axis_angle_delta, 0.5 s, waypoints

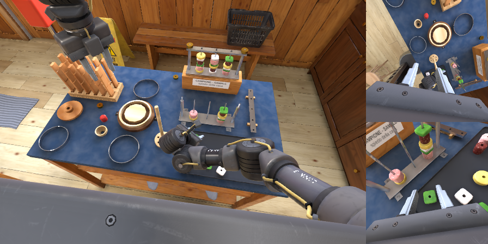R 497 -9 58, 57 -42 -71, -59 -80 0, 46. L 467 280 421, 0 0 -100, 78 -62 0, 44. Base. Head 7 58. Camera 119 8 756, 53 6 -85, 12 -99 0

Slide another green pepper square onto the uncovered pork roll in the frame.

right position: -0.1 0.1 -3.7; rotation: -0.10 0.02 -0.99 0.9; gripper: 3.1
left position: 0.0 0.0 0.0
base: 0.0 0.0 0.0
head: -0.1 0.0
